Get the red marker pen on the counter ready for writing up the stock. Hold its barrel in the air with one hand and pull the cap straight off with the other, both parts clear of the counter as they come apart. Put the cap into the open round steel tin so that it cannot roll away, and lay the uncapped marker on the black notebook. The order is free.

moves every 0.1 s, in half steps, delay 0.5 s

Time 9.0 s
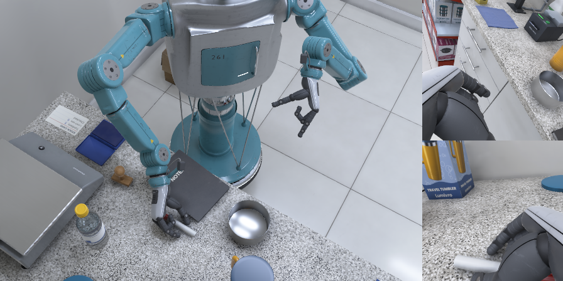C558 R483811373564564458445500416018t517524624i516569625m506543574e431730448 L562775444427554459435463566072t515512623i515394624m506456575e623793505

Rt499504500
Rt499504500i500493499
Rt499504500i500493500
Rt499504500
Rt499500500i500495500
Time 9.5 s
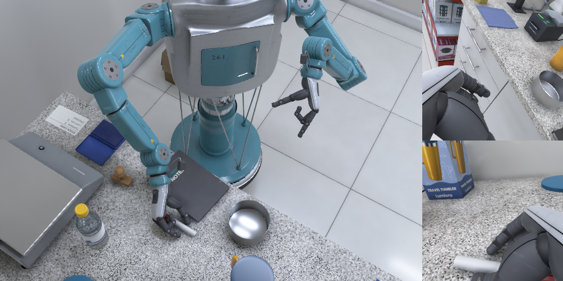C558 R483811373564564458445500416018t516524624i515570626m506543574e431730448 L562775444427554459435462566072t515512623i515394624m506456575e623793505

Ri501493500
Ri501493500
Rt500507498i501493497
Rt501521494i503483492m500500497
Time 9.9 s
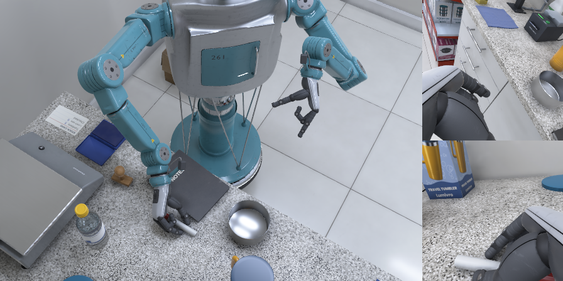C558 R483811374564564458445500416009t516528625i516561626m506544574e431730448 L562775444427554459435462566072t515512623i515394624m506456575e623793505

Rt502532488i505473485
R499504502t503535485i506470483m500500497e495504502
R498494503i506469483m500500497e494496503
R498482508501502498500m500500497e490486506
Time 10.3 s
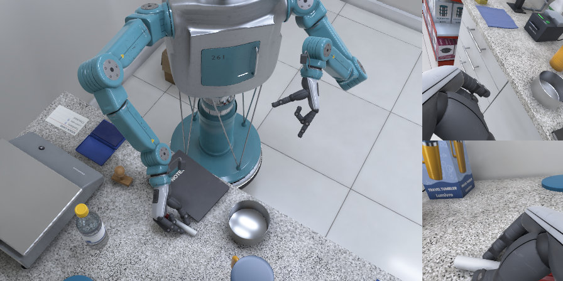C558 R483811374564564458445500416007t516528625i516557627m506544574e431730448 L562775444427554459435462566072t515512623i515394624m506456575e623793505

R504472525506510490500t503530488i506472485m500500497e488472514
R507468545514518480500t502523492i504478490m500500497e486466517
R508470555516522475500t501516495i503485494m500500497e482466520
R509472553517524473500t501519494i503482492m500500497e480476519
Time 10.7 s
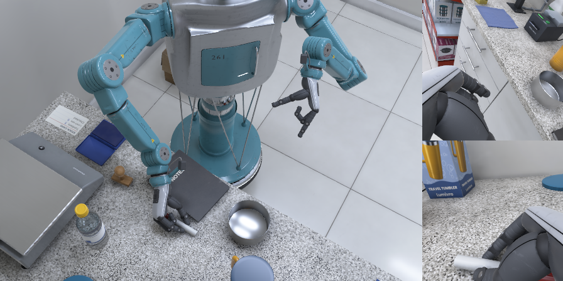C558 R484811374564564458445500416004t517530624i517555625m506544571e431730448 L562775444427554459435462566072t515512623i515394624m506456575e623793505

R510470552520524472500t502522492i504478490m500500497
R512470553520522472500t503526491i505475488m500500497 L497500501498502499500t500497501i500502501
R511472550519520474500t503529489i506472486m500501498 L484496496491508495500t500492501i500508501
R513476546521520475500t503532487i506470484 L469492489484516491500t500489501i500512501
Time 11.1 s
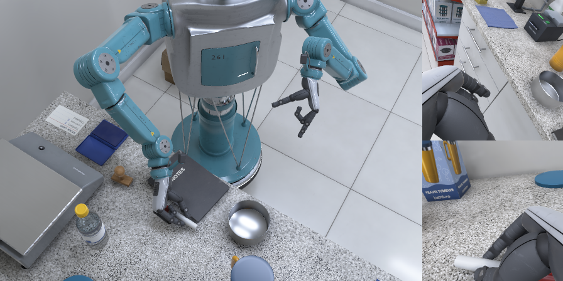C558 R484806379566562457440509420004t516530624i516556626m506544568e428725451 L562775444427554459435462566072t515512623i515394624m506456575e623793505

R512476544521520475500t504533486i507468483 L463490488479518488500t500488500i500511500
R511476541523520476500t504530488i506471485e485484519 L463492488479520488500t500489500i500507499
R513476537523518476500t502523492i504478490m500500499e485484519 L462492490478520490500t500488500i500508499
R514478533523518476500t502517495i503483493 L460490489478520490500t500486500i500512500
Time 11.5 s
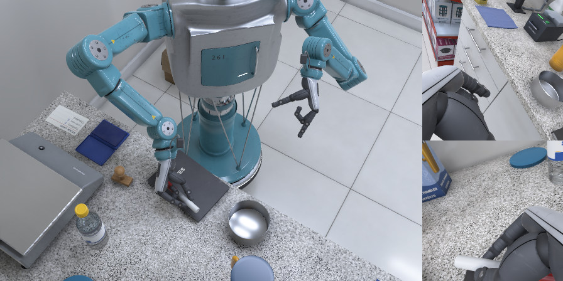C558 R486799390570554453431532434004t516530624i516556626m507544564e424719455 L562775444426554459436463567071t515512623i516395624m506456575e623793505

R513480530524518477500t502516495i503484494 L461490487478520490500t500487500i500512500
R513482530526518478500 L463490488479520488500t499500500i500501500
R513484526526518478500 L462490490477520487500t500493499i500508499m500500498
R513486521525518480500 L460490489478520490500t500501500i500502500m500500499
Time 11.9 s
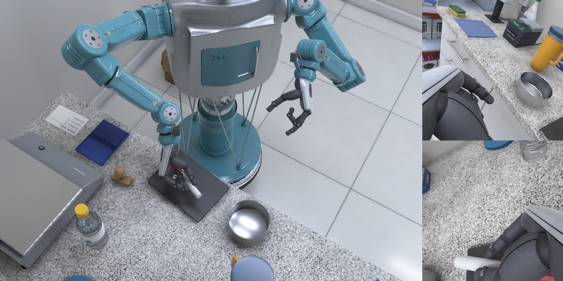C558 R489794400572548450431553452005t516531624i516556626m507545563e421715459 L555773442426555461443477579049t515497624i516410625m506456575e622794503

R512486519527518481500 L461490487478518490500t500497500i499505500m500500501
R512488516529518482500 L463490488478518490500t500495500i500505500m500500501
R511488513528518483500e497496505 L463490488478520490500t502481496i502518496m500500498
R510490510528518483500t503515496i501483493m500500501e487514499 L463490488478520490500t500499500i500501500m501500500
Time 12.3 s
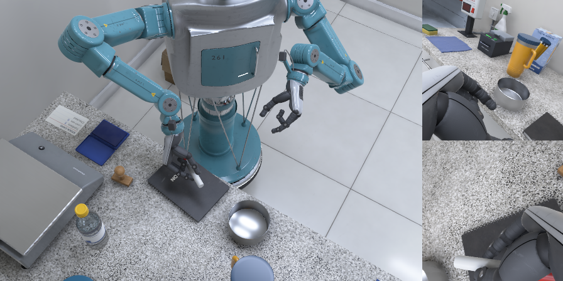C558 R492789407573545448436572472005t516531624i518557626m507545562e420711462 L546771440425555464454495589030t515484624i516421625m506456575e620794501

R508492509529518484500e482526495 L461490487479520488500i499495501m500500501
R508492509531518485500 L460490489479520488500t499508502
R508494507530518487500 L462490490478520490500
R509494505530520487500 L463490488478520490500
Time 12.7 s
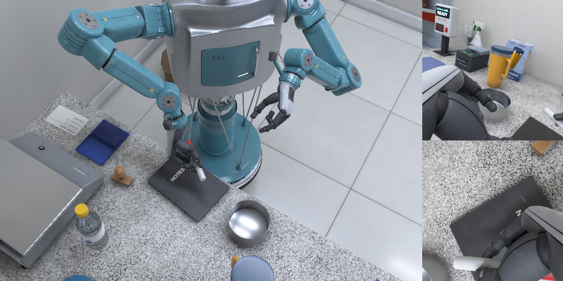C558 R494786411572545447447585499005t516531624i518557626m507545562e420708465 L537768437424556466469515594022t515479624i515428625m506456574e617794498

R507494504530520487500 L461490487478520490500
R505494503529522489500 L461490487478520490500e495482481
R505494503531522490500 L462490490479520488500e496478479
R505494503531522490500 L462490490479520488500e494478478
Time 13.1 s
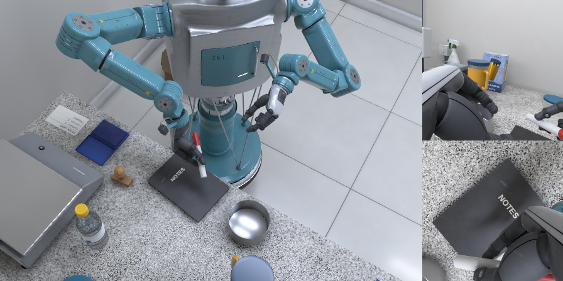C558 R496784413570548447456587521005t516530624i517556626m507545563e418711464 L530767435424557468483530594022t515479624i515428625m506456574e615792496

R503496502530522492500 L460490489478520490500e492480477
R502496501530522492500e500520488 L463490488478518490500
R503496502530524492500e495526488 L469492489482516492500
R501496503527524492500 L473492491486514492500
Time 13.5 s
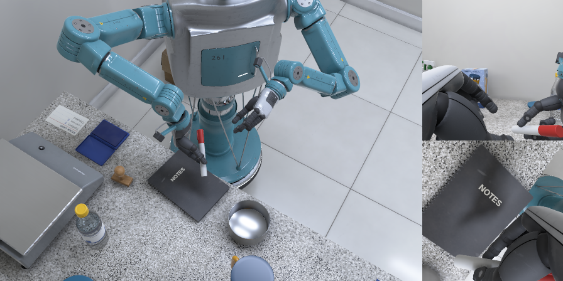C558 R497783414566554448471582549005t517530625i517556626m507545563e418713462 L520764432425559470502547588023t515480625i515427625m506456574e614788491

R501498503516514495500 L484496496491508495500
hold
hold
R500500500500500500500
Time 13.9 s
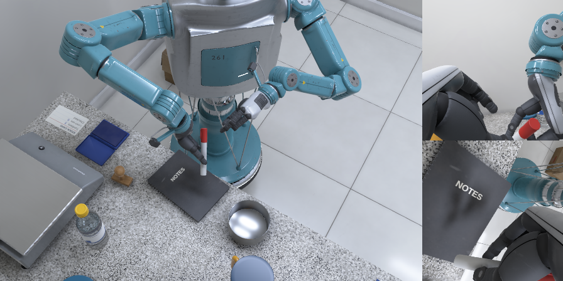C558 R498782414562561450484572567005t517530625i517556626m507545563e419715461 L513762430425560471516558580023t515480625i515427625m506456574e612785487

L497502498
L483510493502498501500
L468520487503498502500
L465524485503498502500
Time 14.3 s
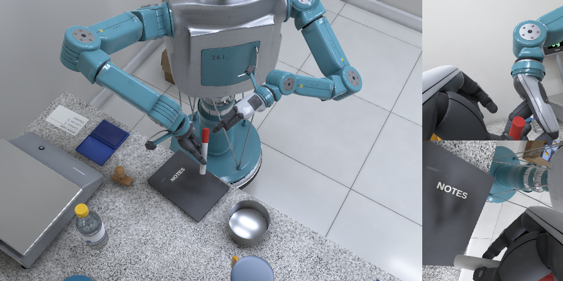C558 R498782415559565452494563578005t517530625i517556626m507545563e418718459 L510762429426561472524563574023t515480625i515427625m506456574e611782485

L468524487t500496500i500503500
L477520492t500494499m500500499
L483514493t501487497i501511498m500500497
Lt500497500i500503500m499500500
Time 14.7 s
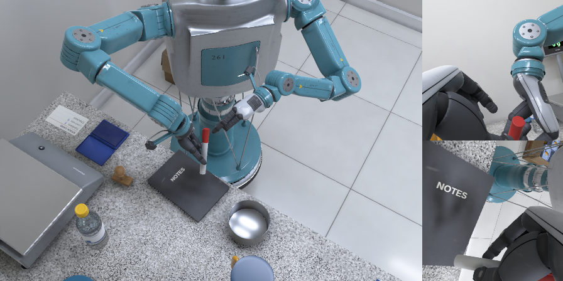C558 R498782415558565452494563578005t517530625i517556626m507545563e418718459 L508762428426561472523563574023t515480625i515427625m506456574e610783485

Lt500503501i500498501m500500501
Rt503517495i502485494 L500500500i499496501
Lt500497500i500504500
hold
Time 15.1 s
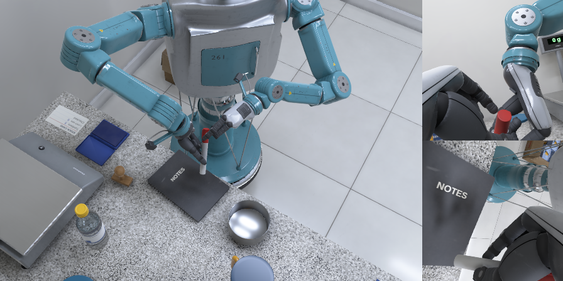C558 R498782415558565452494563578005t517530625i517556626m507545563e418718459 L502767425425561472522562576019t515477624i515429625m506456574e603787484

Lt500494500i500506500
Lt500496500i500505500
Lt500496500i500505500
Rt500516495 Lt500496500i501506500
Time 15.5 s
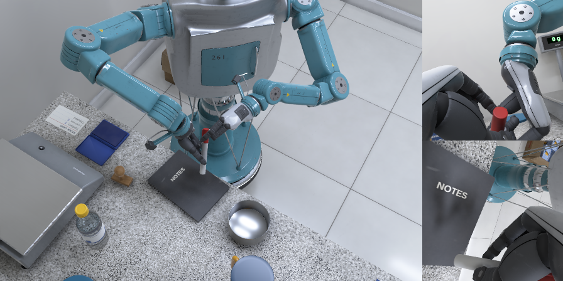C558 R498782415559565452494563578005t517530625i517556626m507545563e418718459 L501768425425561472522562575016t515475624i515431626m506457574e602787483

Lt500498500i500501500
Lt501489496i502512495m500500499
Lt502477491i504524490m500500497
Lt504468485i506531484
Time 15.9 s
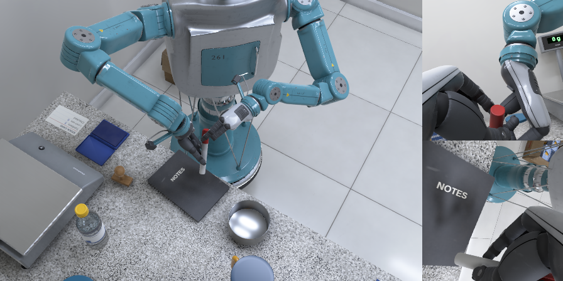C558 R498782415559565452494563578005t518530625i516556626m507545563e418718459 L501768425425561472522562575007t515469624i515437626m506457574e602787483

Lm500500497
Rt501517495i503482493 Lt501475488i504521488m500500497
R498502499t502521493i504479491 Li504519490m500500497
Rt503524491i505476489 Lm500500497
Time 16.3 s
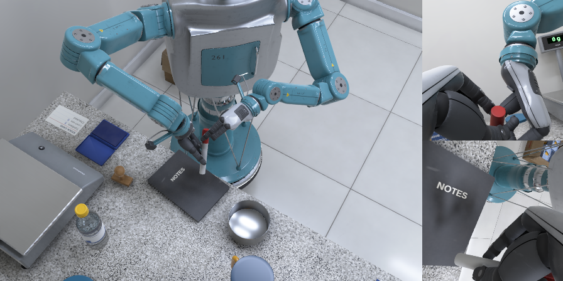C558 R498782415559565451494563577005t518530624i516556626m507545563e418718459 L501768425425561472522562575004t515467624i516440626m506456574e602787483

Rt503527489i505474487 Lt501476488i504520490m500500497
Rt504532487i506469484 Lt501488495i502511495m501500500
Rt504533486i507468483 Lt500501500i500501499m500500502
Lt500502500i500500499
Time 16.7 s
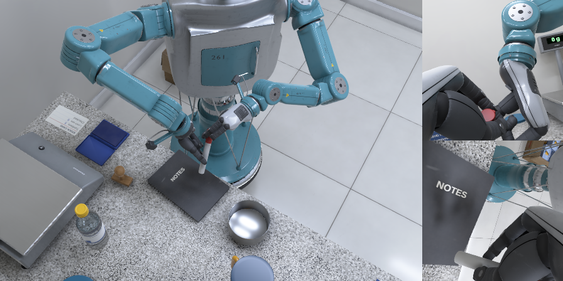C558 R498782415559565451494563577005t517530624i516556626m507545563e419718459 L500768425425560472522562575000t518459622i518451622m506455569e602787483

Lt500502500i500500499
Rt503530487i506471485 Lt500501500i500500499
Rt503531487i506470484 Lt500502500i500499499
Rt503532485i507468482 Lt499511501i499489501m500500502
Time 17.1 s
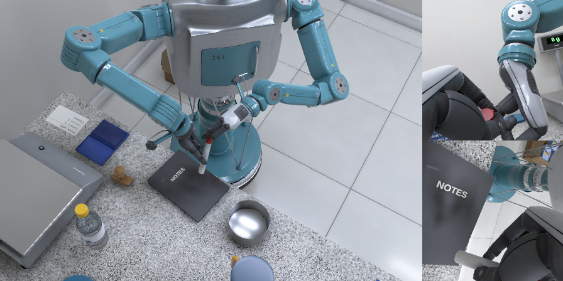C558 R499782415559565452494563577005t517531624i516556626m507545563e419718459 L500768425425560473522562575000t517458622i517450623m506454566e602787483

Lt499514502i499482502m500500503
Rt502530488i506471485 Lt499512502i499480502m500502506
Rt501522492i504477490m500500499 Lt499507501i499490501
Rt501515496i503484494 Li499499501
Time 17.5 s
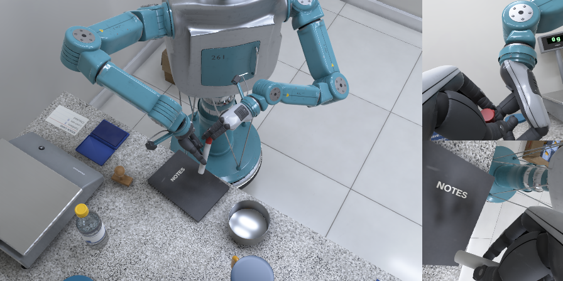C558 R498782415559565452494563578004t517531624i516556626m507545563e419718459 L501768425425560472522562575000t517462622i517447623m506454567e602787483

Lm500500501
L502498501
L507492504
L510492503
